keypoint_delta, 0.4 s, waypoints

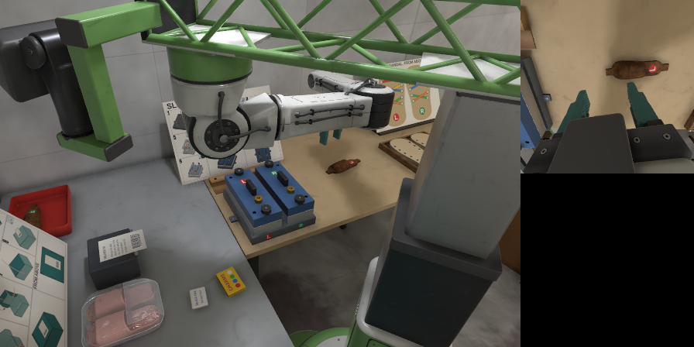R 261 598 1059, 1 100 0, 79 -1 61, 61. Base. Camera 717, 1 58 81, 100 -1 0

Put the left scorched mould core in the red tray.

R517500506500500499500501499 B500500500
